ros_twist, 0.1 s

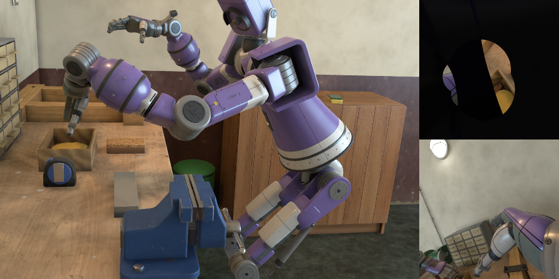R 500 -241 312, 37 86 -35, 89 -22 41, 96, tips 15 -12 123, 21 106 124, 4 106 125, -13 107 122. L 640 198 93, 27 0 -96, -1 100 0, 96, tips 15 18 120, 21 -112 121, 4 -112 122, -13 -113 119. Camera 484 1456 438, -16 -94 -29, -99 16 5

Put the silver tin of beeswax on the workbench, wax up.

right_twist: {linear: {x: 0.000, y: 0.000, z: 0.000}, angular: {x: 0.00, y: 0.00, z: 0.00}}
right_gripper: {position: 0.096}
right_thumb: {thumb_x: 0.000, thumb_y: 0.000, thumb_z: 0.000}
right_index: {index_x: 0.000, index_y: 0.000, index_z: 0.000}
right_middle: {middle_x: 0.000, middle_y: 0.000, middle_z: 0.000}
right_ring: {ring_x: 0.000, ring_y: 0.000, ring_z: 0.000}
left_twist: {linear: {x: 0.013, y: -0.006, z: -0.062}, angular: {x: 0.00, y: 0.00, z: 0.00}}
left_gripper: {position: 0.096}
left_thumb: {thumb_x: 0.000, thumb_y: 0.000, thumb_z: 0.000}
left_index: {index_x: 0.000, index_y: 0.000, index_z: 0.000}
left_middle: {middle_x: 0.000, middle_y: 0.000, middle_z: 0.000}
left_ring: {ring_x: 0.000, ring_y: 0.000, ring_z: 0.000}
